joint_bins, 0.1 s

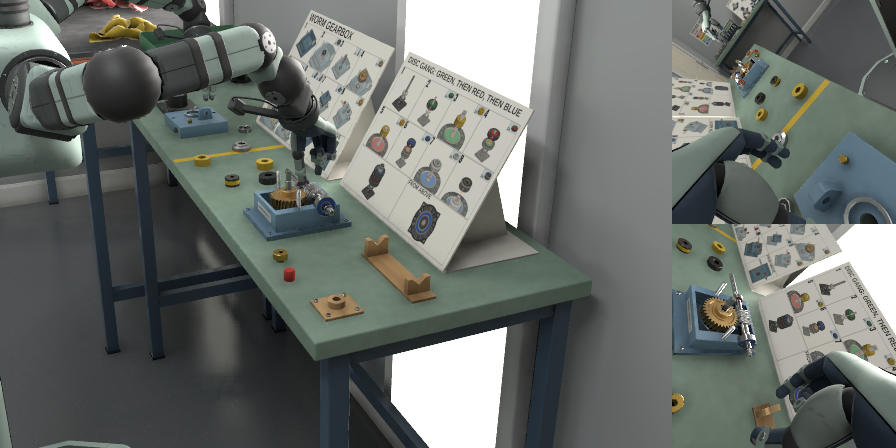R joints 162 72 27 117 50 -15 -79, 449 -310 172, 0 -1 -100, 82 58 0, 20, tips 13 16 105, 13 62 105, 5 37 62, -9 34 55. L joints 121 48 10 55 8 -80 -129, 493 455 96, 0 0 -100, -3 100 0, 70, tips 13 4 105, 20 -80 106, 5 -78 105, -8 -34 55. Torso joints 754. Base. Camera -65 -1546 695, 37 83 -42, 91 -41 1

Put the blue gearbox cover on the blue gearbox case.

128 128 128 128 128 128 128 65 128 128 128 128 128 128 128 128 128 128 128 128 127 128 128 128 128 129 128 169 128 126 128 128 131 129 128 131 128 128 128 128 128 128 128 128
